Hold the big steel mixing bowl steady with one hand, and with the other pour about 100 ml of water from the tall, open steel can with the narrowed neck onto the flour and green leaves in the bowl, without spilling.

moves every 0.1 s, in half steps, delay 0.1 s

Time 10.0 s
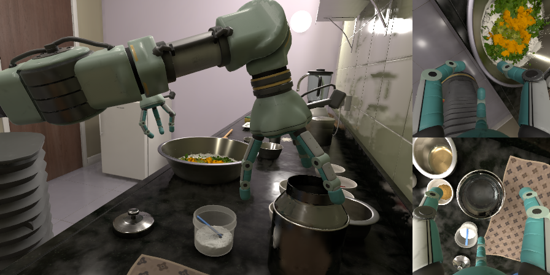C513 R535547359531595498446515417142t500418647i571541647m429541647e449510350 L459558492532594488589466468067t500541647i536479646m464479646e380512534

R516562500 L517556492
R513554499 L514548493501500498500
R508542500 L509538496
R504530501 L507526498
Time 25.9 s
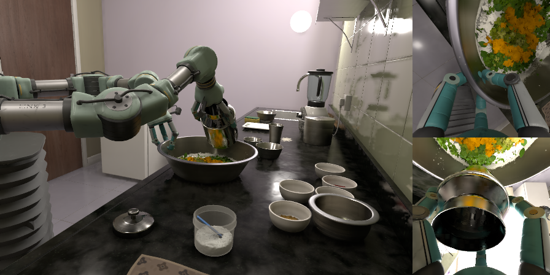C513 R505535487522569569428464559107t500416644i546529648m459523648e450525398 L465570490534593488588464469000t500509645i506496642m495496642e383519531

R484450473494494498500t501545506i477468492m518470490
R477444461490490497500e502458492
R472440447486486498500t501546505i477467491m518471490e502452486
R468444434482484497500
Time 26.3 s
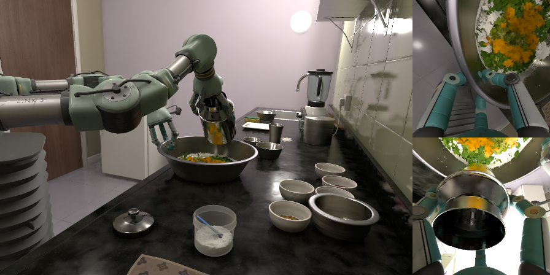C513 R502528482519572566425467558108t500416644i548528648m458521648e450519396 L465570490534593487588464469000t500509645i506496642m495496642e383520531

R466448425478482498500t501546506i476467491m518473491
R467458421476480498500
R469466420475478500500
R472472418475478500500t501547505
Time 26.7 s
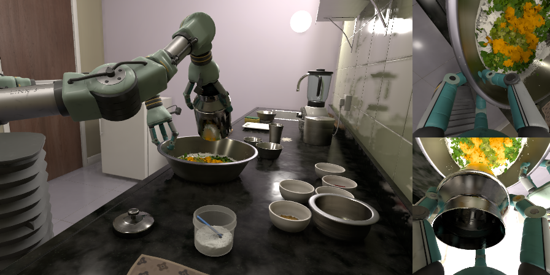C513 R497522469512581557419475553108t500416644i549528648m459521648e451511389 L465569490534593488588464469000t500509645i506496642m495496642e383519531

R474478417473478499500
R476482417473478499500
R478486418473478499500
R481488416473478499500t501548505
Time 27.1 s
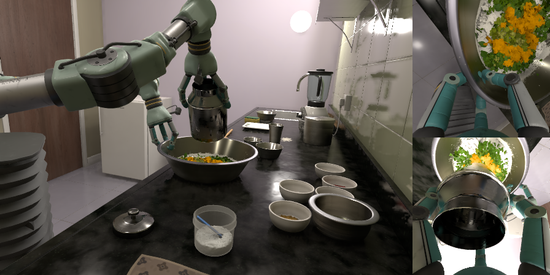C513 R494520457507588547413482547108t500416644i549528648m459521648e450504383 L465570490534593488588464469000t500509645i506496642m495496642e383520531

R481492414473478499500
R484494413473480499500
R485496413473480499500
R487498414473480499500
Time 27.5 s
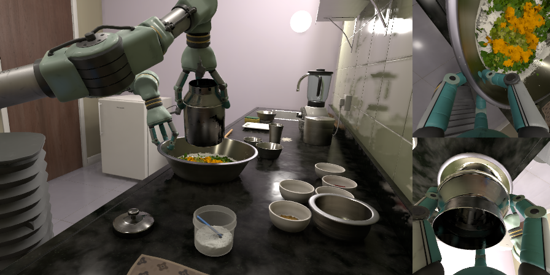C513 R492521444502594534408488538108t500416644i549528648m458521648e449499376 L465570490534593488588464469000t500509645i506496642m495496642e383520531

R489500414473478499500t501549505m518473490
R492504413473478499500
R494508412473478499500
R497514410474478497500
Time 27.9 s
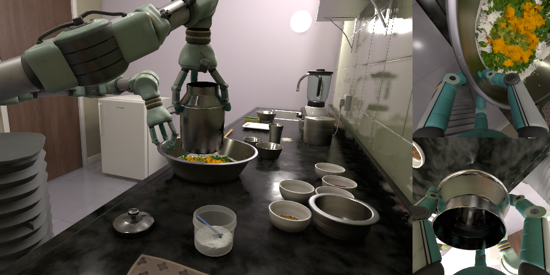C513 R491522430499598520404493528108t500416644i549528648m458521648e448494370 L465570490534593488588464469000t500509645i506496642m495496642e383520531

R498526413476480498500
R501540418478482498500
R502558428482486499500t501550505
R504574447
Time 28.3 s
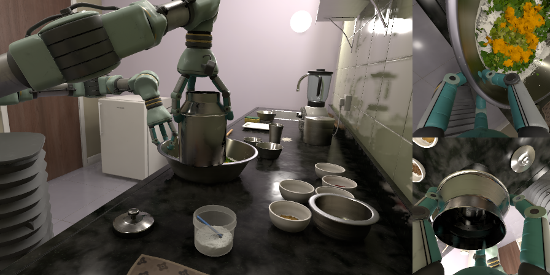C513 R492530415498600507402497518108t500417644i549528648m458521647e448495362 L465569490534593488588464469000t500509645i506496642m495496642e383520531

R502584468
R501584482496498499500e516572479
R498578491e514568487
R497570495t501551505e512562493
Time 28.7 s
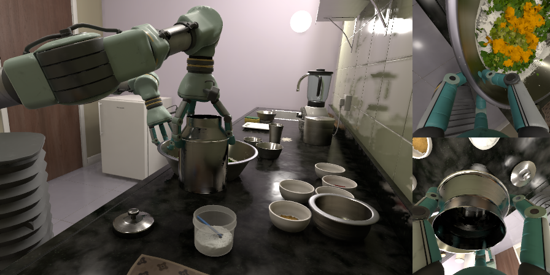C513 R492545411497600505402497517108t500417644i549528648m458521647e450505357 L466569490534593488588464469000t500509645i506496642m495496642e383519531

R497560497e509548496
R496548499e506536500
R496538501e504528501
R496528501e503522503
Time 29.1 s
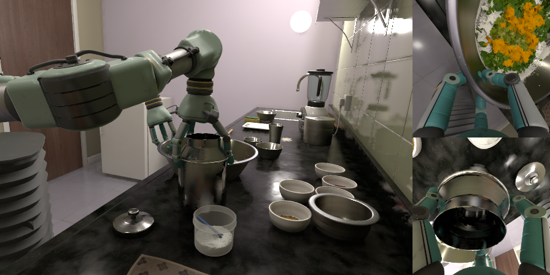C513 R492554411497600505402497517108t500417644i549528648m458521647e451512355 L465570490534593488588464469000t500509645i506496642m495496642e383520531

R496518501e503516505
R496510501t501551504i474468491e502510507
R496504501e502506507
Re502502509
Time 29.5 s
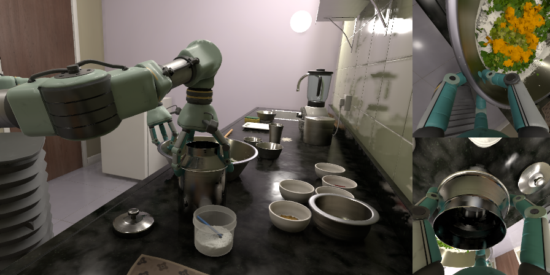C513 R492557411497600505402497517108t500417644i549528648m458521647e451515354 L465570490534593488588464469000t500509645i506496642m495496642e383520531

Rt501552504
R498494499
hold
hold
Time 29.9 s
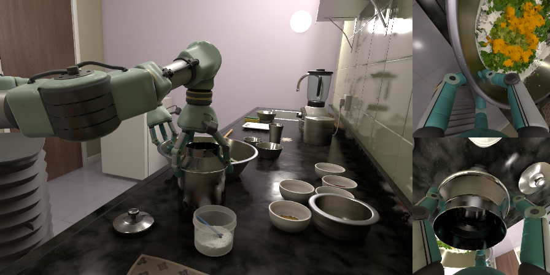C513 R492557411497600505402497517108t500417644i548528648m458521647e451515354 L465570490534593488588464469000t500509645i506496642m495496642e383520531

R496498501t501545507i477474494m518479493
Rt501516505i491491500m507492499
Rt500499500i501500500m499500500
Rt500498499i502500500m498500500
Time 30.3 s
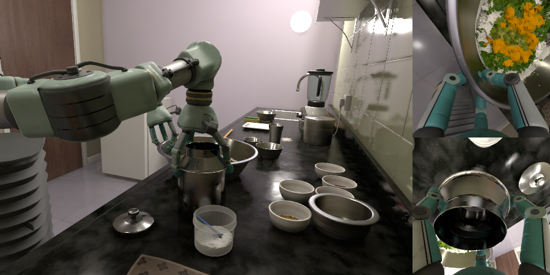C513 R492557411498600505402497517111t500416644i549530648m458523647e451515354 L465569490534593488588464469000t500509645i506496642m495496642e383520531

Rt500497499i503500500m497501500
Rt500497499i503501500m496502500
Rt500497501i511506500m485510500
Rt500500502i518510499m474517499
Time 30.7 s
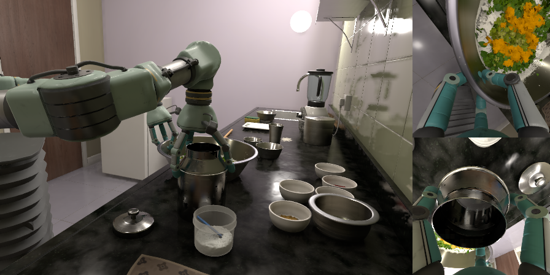C513 R492557411498600505402497517123t500411643i555532648m451526648e451515354 L465569490534593488588464469000t500509645i506496642m495496642e383520531

R498498499t500504503m478515499
Rt500508503
Rt500508503i503502499m496503499
Rt500508502
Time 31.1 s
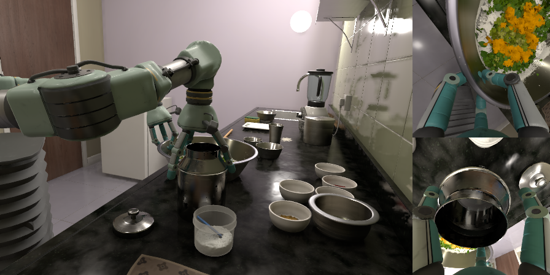C513 R493557411498600505401497517142t500416646i570540647m429540647e451515354 L465569490534593488588464469000t500509645i506496642m495496642e383520531

hold
Rt500505501
Rt500504501
R496500499
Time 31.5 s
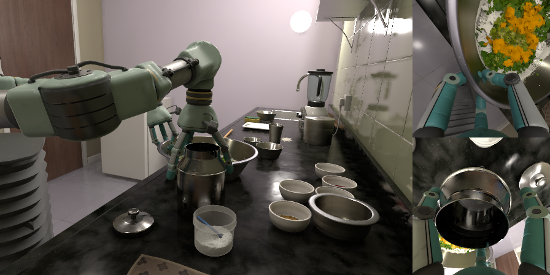C513 R492557411498600504401497517142t500419646i571541647m429540647e451515354 L465570490534593488588464469000t500509645i506496642m495496642e383520531

R496500499498502499500
R499500498494502498500
R501502496490500497500t500503502
R504502493488500497500
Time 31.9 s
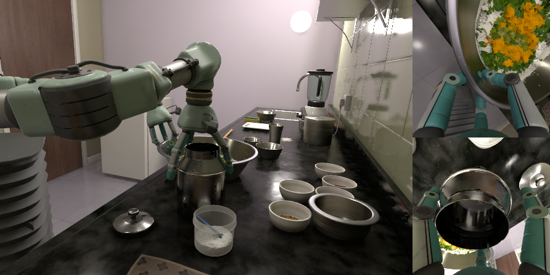C513 R493557411499600502402498517142t500419647i571541647m429540647e451514355 L465569490534593488588464469000t500509645i506496642m495496642e383520531

R504504491486500496500
R506504491487500495500
R506504491485500494500t500501500
R506504491485498494500t500499500
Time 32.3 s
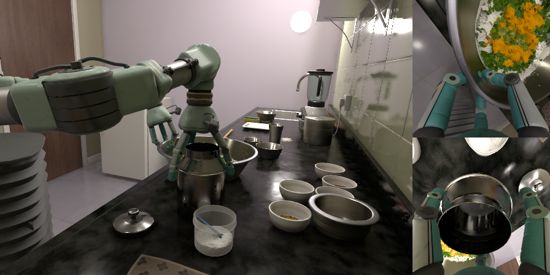C513 R494558410501600495402502517142t500422648i571541647m429540647e451513357 L465569490534593488588464469000t500509645i506496642m495496642e383520531

R506504491485498494500t500497499
R506502491485498494500
R506502493487500495500t500498499
R503502495491500496500
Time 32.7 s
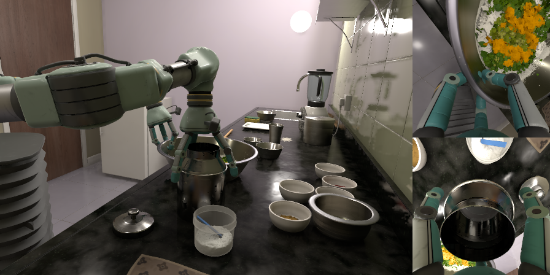C513 R496559408504599487401507516142t500419647i571541647m429540647e451511359 L465569490534593488588464469000t500509645i506496642m495496642e383520531

R501500496493500496500
hold
hold
R498498499
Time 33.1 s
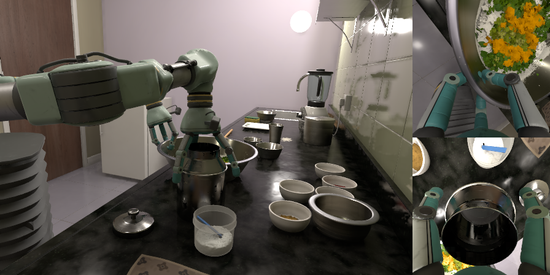C513 R496559407506598484402509516142t500418647i571541647m429540647e451511360 L465569490534593488588464469000t500509645i506496642m495496642e383520531

hold
hold
hold
R498498499
R498500501
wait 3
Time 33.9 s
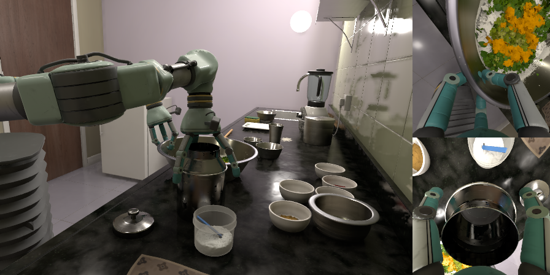C513 R496560408506598484402509516142t500418647i571541647m429540647e451511360 L465569490534593488588464469000t500509645i506496642m495496642e383520531

R498498501t500503500i497498500m503499500
Rt500505500i496498500m505498500
R495498503t500505500i496498500
R495500503t500504500i497498500m504498500
Rt500503500i497498500m504498500
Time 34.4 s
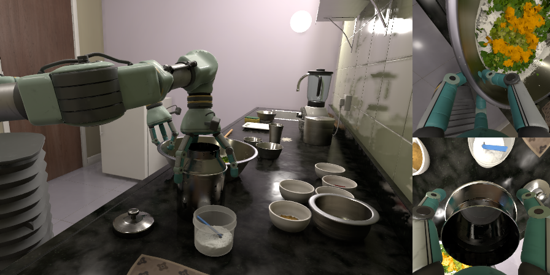C513 R496560408506598484402509516136t500424647i566538647m435538647e451511360 L465569490534593488588464469000t500509645i506496642m495496642e383520531

Rt500503500i497498500m504498500
Rt500503500i497498500m503498500
Rt500503500i497498500m503498500
Rt500503500i497498500m503498500
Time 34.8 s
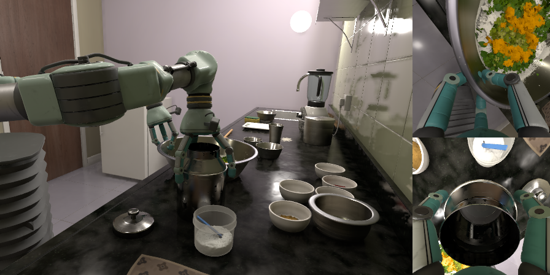C513 R496560408506598484402509516126t500428647i562535647m439535647e451511360 L465569490534593488588464469000t500509645i506496642m495496642e383520531

Rt500503500i497498500m503498500
Rt500503500i497498500m503498500
Rt500503500m504498500
Rt500503500i497498500m504498500
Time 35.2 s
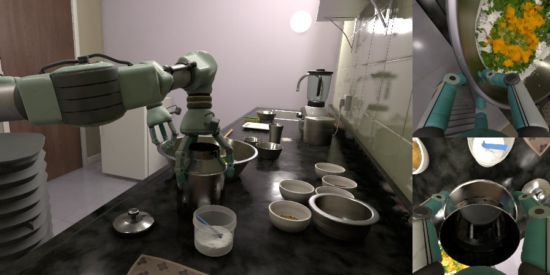C513 R496560408506598484402509516118t500433647i558533647m442533647e451511360 L465569490534593488588464469000t500509645i506496642m495496642e383520531

Rt500503500m499500500
Rt500498500i497498500
Ri497498500
Rt500506501i493496501m509495501
Rt500522500i474486499m528484499
Rt500536497i458476493m544475493
Rt500538496i453473489m549472490
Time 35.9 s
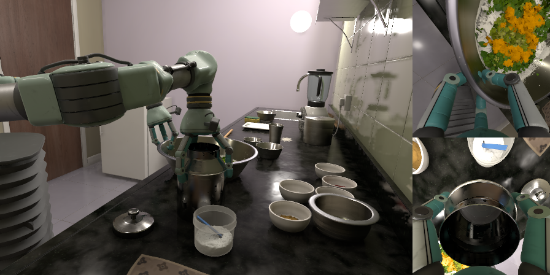C513 R496560408506599484402509516112t500436647i554531647m444532647e451511360 L465569490534593488588464469000t500509645i506496642m495496642e383520531

R496494499
R496492501
R496488501
R496484501m548472489
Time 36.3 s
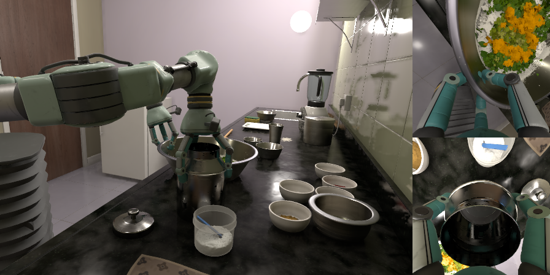C513 R496560408506599484402508516111t500437647i554531647m444532647e451511360 L465570490534593488588464469000t500509645i506496642m495496642e383520531

R498474501
R498462501
R498448501
R496430501
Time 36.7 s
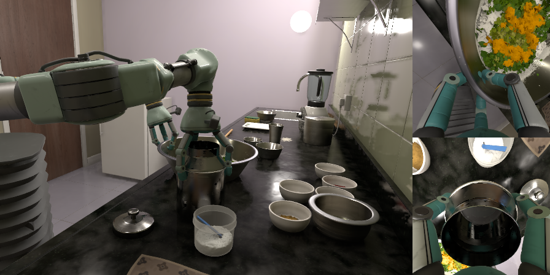C513 R496557408506599484402508516111t500437647i554532647m444533647e451509361 L466570490534593488588464469000t500509645i506496642m495496642e383520531

R495418503
R495406505
R494406507
R494410507e485436533
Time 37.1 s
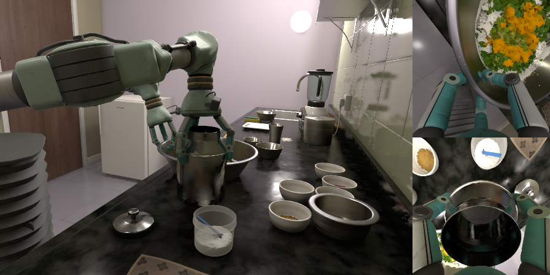C513 R496546409506599484402508516111t500437647i554532647m444533647e449500363 L465570490534593488588464469000t500509645i506496642m495496642e383520531

R495424505e486446529
R495440503i453473488m549473489e489460526
R496458501e492476521
Re495488517
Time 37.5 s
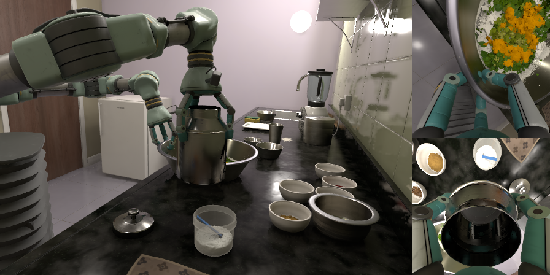C513 R496535409506599484402509516111t500438647i554532647m444533647e447493366 L465569490534593488588464469000t500509645i506496642m495496642e383519531

hold
hold
hold
hold
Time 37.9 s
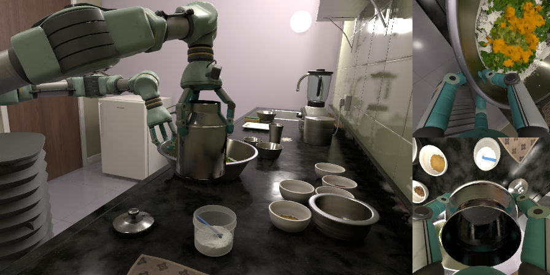C513 R496534409506598484402509516111t500438647i554532647m444533647e447492366 L465570490534593488588464469000t500509645i506496642m495496642e383520531

R496490507502502501500
R495486513504502501500
R493480525508504500500
R491478535513506499500
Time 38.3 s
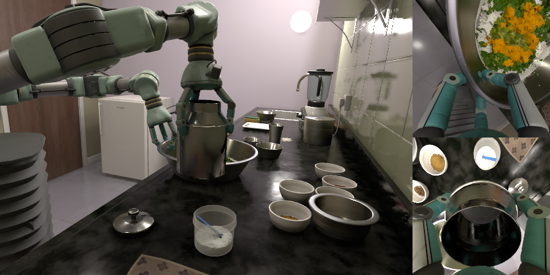C513 R496533411505599485402508517111t500438647i554532647m444533647e447492367 L465570490534593488588464469000t500509645i506496642m495496642e383520531

R491476549516508500500
R490476561522512502500
R493476575527514501500
R493478583531516500500
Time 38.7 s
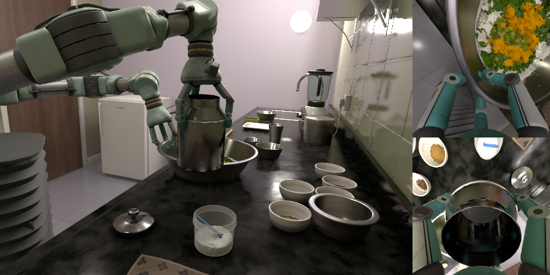C513 R495530420504600496403505523111t500438647i554532647m444533647e447492371 L465570490534593488588464469000t500509645i506496642m495496642e383520531

R496480588533518500500
R496484588535518501500
R498486586537518501500i452474488m549473489
R500488585537518501500
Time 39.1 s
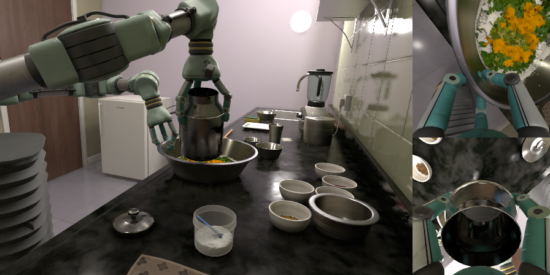C513 R495529433504599511405501532111t500437647i554532647m444533647e449496377 L465570490534593488588464469000t500509645i506496642m495496642e383520531

R503488583537518501500
R503490583537518501500i453475489
R505490582537518501500
R508492579537518501500
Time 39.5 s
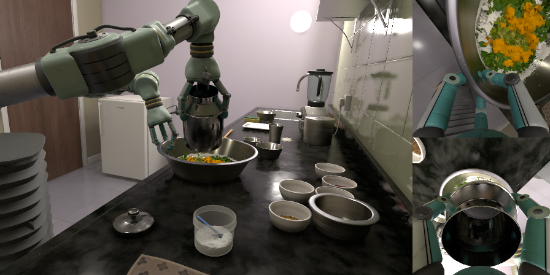C513 R496528447505595529409493540111t500438647i554532647m445533647e450501382 L465570490534593488588464469000t500509645i506496642m495496642e383520531

R509492577535518501500
R511494575535518501500
R511496575537518501500
R514500574537518501500
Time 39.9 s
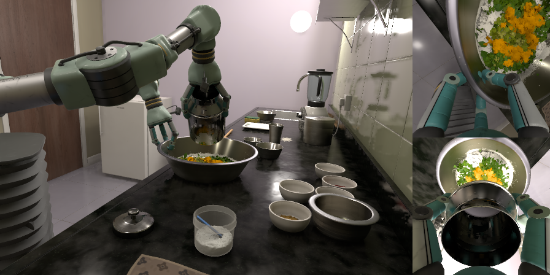C513 R498528461508589545413484547111t500438647i554532647m445533647e450507386 L465570490534593488588464469000t500509645i506496642m495496642e383520531

R515502570537518499500
R515506568537518499500
R514510564535518501500
R514514557533516500500
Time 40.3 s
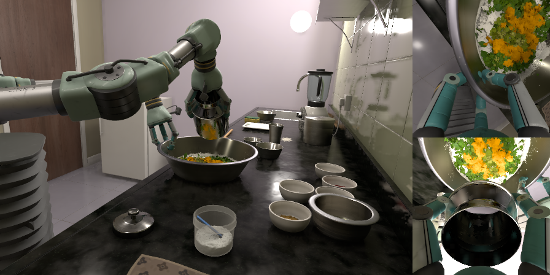C513 R501530473513579560418474551111t500438647i554532647m445533647e451516390 L465570490534593487588464469000t500509645i506496642m495496642e383520531

R512518551529514499500
R509522544527512499500
R507524537523512500500
R503526530518510501500i452476489
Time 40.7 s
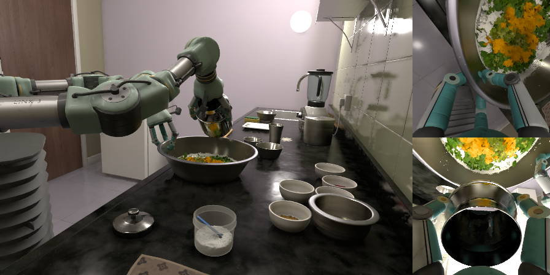C513 R504533482518569570422466553111t500437647i554531647m445533647e451524392 L465570490534593487588464469000t500509645i506496642m495496642e383520531

R500522523515506500500
R498518516513504499500
R497510510
R499506504507502498500
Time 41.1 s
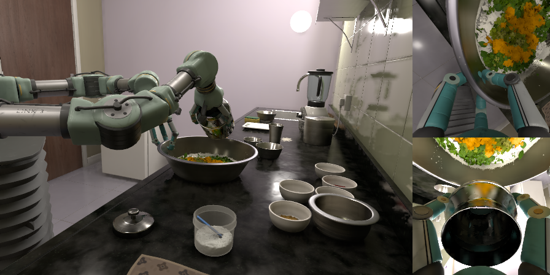C513 R504538486520564574425462553111t500437647i554532647m445533647e451530393 L465570490534593487588464469000t500509645i506496642m495496642e383520531

Ri451477489
R498496499504500499500
R497492497
hold
